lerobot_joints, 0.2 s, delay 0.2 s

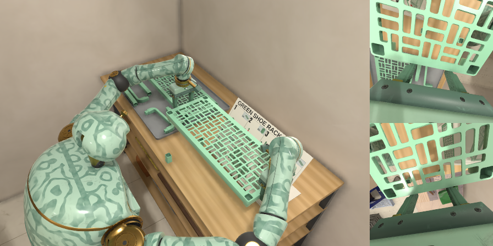R joints 116 43 -79 78 149 -142 2, 592 -297 1019, 0 -2 -100, 100 0 0, 70. L joints 119 39 -83 79 149 -137 4, 591 255 1022, 1 2 -100, -100 0 -1, 70. Torso joints 199. Base. Camera 69 -586 1825, 39 62 -68, 84 -54 -1
{"right_j1.pos": 115.9, "right_j2.pos": 42.6, "right_j3.pos": -79.0, "right_j4.pos": 77.9, "right_j5.pos": 149.0, "right_j6.pos": -142.5, "right_j7.pos": 2.3, "right_grip.pos": 64, "left_j1.pos": 118.7, "left_j2.pos": 38.6, "left_j3.pos": -83.1, "left_j4.pos": 78.9, "left_j5.pos": 148.7, "left_j6.pos": -137.2, "left_j7.pos": 4.1, "left_grip.pos": 64, "t1.pos": 199.3, "forward.pos": 0.0, "left.pos": 0.0, "turn_left.pos": 0.0}

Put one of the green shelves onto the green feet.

{"right_j1.pos": 116.0, "right_j2.pos": 41.6, "right_j3.pos": -78.9, "right_j4.pos": 78.4, "right_j5.pos": 149.7, "right_j6.pos": -141.3, "right_j7.pos": 3.2, "right_grip.pos": 64, "left_j1.pos": 118.6, "left_j2.pos": 38.0, "left_j3.pos": -82.7, "left_j4.pos": 79.3, "left_j5.pos": 149.0, "left_j6.pos": -135.7, "left_j7.pos": 5.0, "left_grip.pos": 64, "t1.pos": 199.3, "forward.pos": 0.0, "left.pos": -24.5, "turn_left.pos": 0.1}
